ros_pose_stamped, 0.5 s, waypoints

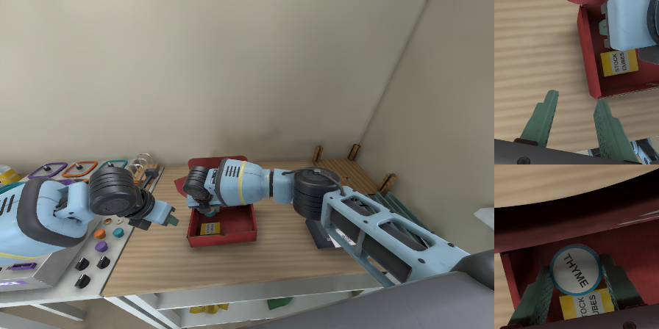R 528 48 922, 27 -2 -96, -9 -100 0, 50. L 435 160 1019, 30 -16 -94, -47 -88 0, 40. Base. Camera 107 -17 1449, 78 -15 -61, -19 -98 0
right_pose: {position: {x: 0.5277, y: 0.0484, z: 0.9223}, orientation: {x: 0.989, y: -0.044, z: 0.139, w: 0.006}}
right_gripper: {position: 0.0500}
left_pose: {position: {x: 0.4351, y: 0.1602, z: 1.0195}, orientation: {x: 0.956, y: -0.239, z: 0.167, w: 0.040}}
left_gripper: {position: 0.0396}
base: {forward: 0.0000, left: 0.0000, turn_left: 0.000}

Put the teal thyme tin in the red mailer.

right_pose: {position: {x: 0.5277, y: 0.0484, z: 0.8823}, orientation: {x: 0.989, y: -0.043, z: 0.140, w: 0.005}}
right_gripper: {position: 0.0654}
left_pose: {position: {x: 0.4349, y: 0.1593, z: 1.0204}, orientation: {x: 0.956, y: -0.233, z: 0.172, w: 0.041}}
base: {forward: 0.0003, left: -0.0004, turn_left: 0.000}
